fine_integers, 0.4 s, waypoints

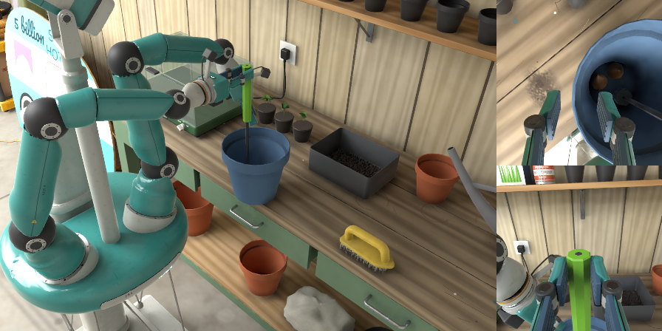R 218 390 1337, -1 100 0, 100 1 0, 23. L 143 498 1124, 26 27 -93, 75 -66 1, 40. Camera 1077 -462 1938, -56 57 -60, 71 70 0
21813,39032,133725,-12005,-12094,-12079,2342,14340,49799,112446,-26854,-12188,-5293,3997

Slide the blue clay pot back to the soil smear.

21830,39020,133713,-12005,-12105,-12086,1212,14569,50200,107393,-26916,-12087,-5292,3397
